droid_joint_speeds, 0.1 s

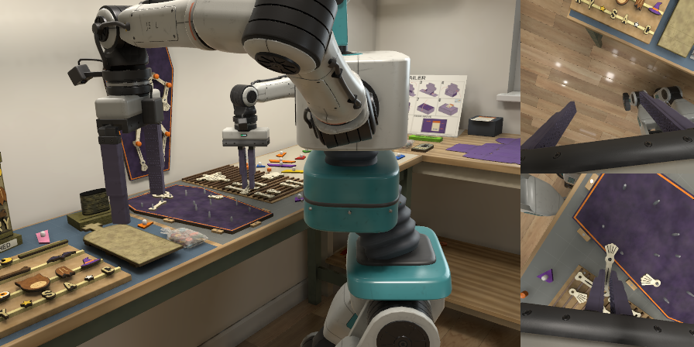R joints 78 77 -84 129 85 -88 -37, 338 -315 59, 0 -1 -100, 100 -2 0, 10. L joints -13 117 27 114 119 -90 34, 360 362 237, 0 0 -100, 0 -100 0, 128. Torso joints 324. Base. Camera 31 1057 478, 19 -95 -27, -98 -18 -4

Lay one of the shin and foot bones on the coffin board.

[-0.08, -0.51, -0.01, 0.07, -0.15, -0.03, -1.18, 0.95, 0.00, 0.00, 0.00, 0.00, 0.00, 0.00, 0.00, 0.00, 0.000, 0.000, 0.000, 0.00]
